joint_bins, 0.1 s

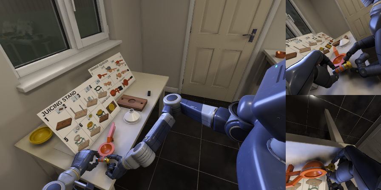R joints 5 78 -96 94 35 -70 -68, 521 89 40, 97 5 -24, -24 41 -88, 12, tips 15 27 125, 15 64 126, 6 43 74, -10 40 66, -21 39 59. L joints 52 72 -90 74 136 -46 -67, 573 118 46, 12 -50 -86, -44 75 -50, 4, tips 15 -33 123, 16 -59 125, 7 -45 63, -10 -43 56, -22 -42 51. Torso joints 401. Base. Camera 162 287 671, 49 -66 -57, -81 -58 -3

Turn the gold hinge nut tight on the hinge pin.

130 127 129 128 130 130 127 0 129 133 126 129 123 126 128 128 126 128 127 126 128 128 126 128 128 128 128 128 128 128 0 128 128 128 128 128 128 128 128 128 128 128 128 128 128 128 128 128 128 128
